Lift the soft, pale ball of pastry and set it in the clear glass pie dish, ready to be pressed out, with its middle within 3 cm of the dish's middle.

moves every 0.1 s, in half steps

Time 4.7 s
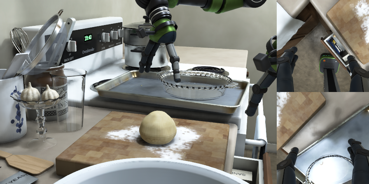C516 R515552494496600497441500581126t500425646i512574647m488574647e589494540 L564552395500600500455500589126t500575645i512426647m488426647e645492426

R504498501t500501500i500499500m500499500 L504498503
R506496489497502504500t500503501i500498501m500498501
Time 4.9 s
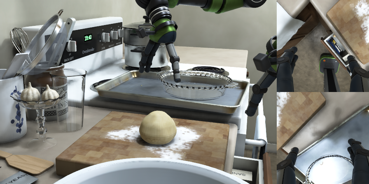C516 R515552494496600497441500581126t500426646i512573647m488573647e589494540 L564553395500600500455500589126t500575645i512426647m488426647e645492426

R508494469494504509500t500506503i500495502m500495502
R512492441491506517500t500502501i500498501m500498501
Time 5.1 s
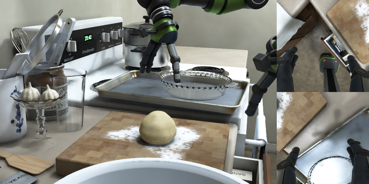C516 R516552491493600496442500581125t500429647i512571648m488571648e590495540 L564553395500600500455500589126t500575645i512426647m488426647e645492426

R517492414488508524500t500506502i500495501m500495501
R523492394482512531500t500498499i500502499m500502499
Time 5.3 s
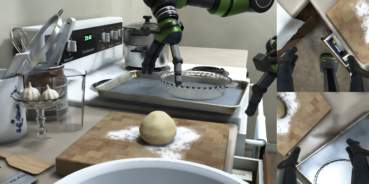C516 R517551484486599492444498583121t500431648i512569648m488569648e593497538 L564553395500600500455500589126t500575645i512426647m488426647e645492426

R525494385480514535500t500507502i500495502m500495502
R527496383479514537500t500498497i500500498m500500498
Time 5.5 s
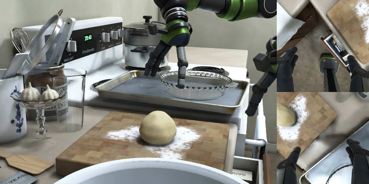C516 R518551474476596488448498585119t500432648i512569649m488569649e599502536 L564553395500600500455500589126t500575645i512426647m488426647e645492426

R529496383479514537500t500503501i500497501m500497501
R529498385479514537500t500509502i500492501m500492501
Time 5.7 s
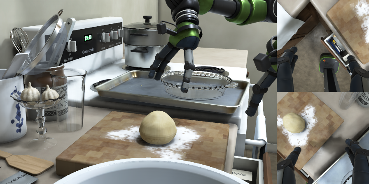C516 R520551463465592484451497587118t500432647i512567648m488567648e604505534 L564553395500600500455500589126t500575645i512426647m488426647e645492426

R530498388477514537500t500500499i500502499m500502499
R529498391478512535500t500505500i500497500m500497500
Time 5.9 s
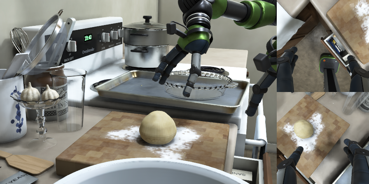C516 R522551454455587480455498589111t500436648i512565649m488565649e609507532 L564553395500600500455500589126t500575645i512426647m488426647e645492426

R531498396480512535500t500494497i500503498m500503498
R528496410482510531500t500499498i500499499m500499499
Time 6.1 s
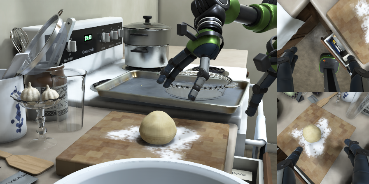C516 R524551445447581477459499591113t500435647i512565648m488565648e613509530 L564553395500600500455500589126t500575645i512426647m488426647e645492426

R523498429485508526500t500499498i500499498m500499498
R516498454489506516500t500505501i500497501m500497501
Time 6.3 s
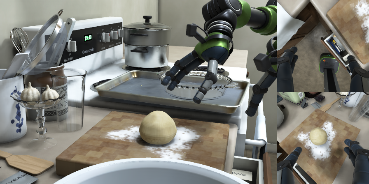C516 R526550439440576475461499592112t500435646i512564647m488564647e616510528 L564553395500600500455500589126t500575645i512426647m488426647e645492426

Rt500514502i500490502m500490502
Rt500503500i500498500m500498500
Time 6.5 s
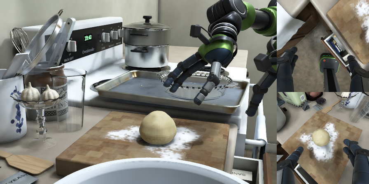C516 R526550437439575475462500592101t500442648i512560648m488560648e617510527 L564553395500600500455500589126t500575645i512426647m488426647e645492426

Rt500506500i500495500m500495500
R502498502t500492498i500505498m500505498
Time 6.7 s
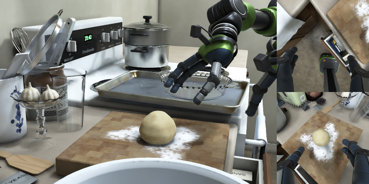C516 R526550437438575474462500592099t500442647i512559648m488559648e617510527 L564553395500600500455500589126t500575645i512426647m488426647e645492426

hold
Ri500505499m500505499
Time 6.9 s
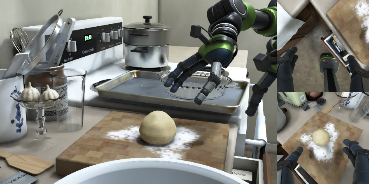C516 R526550437438575474462500592108t500437646i512562647m488562647e617510527 L564553395500600500455500589126t500575645i512426647m488426647e645492426

hold
R503496505
hold
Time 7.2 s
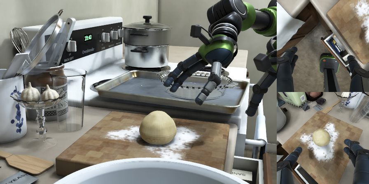C516 R526550437438575474462500592111t500436646i512563647m488563647e617510527 L564553395500600500455500589126t500575645i512426647m488426647e645492426

hold
hold
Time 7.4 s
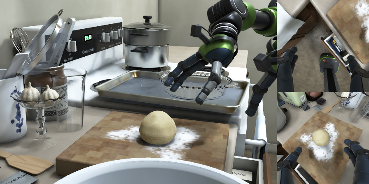C516 R526550437438575474462500592111t500436646i512563647m488563647e618511527 L564553395500600500455500589126t500575645i512426647m488426647e645492426

hold
R502496502 L502496502
hold
Re496508497 Le496504497
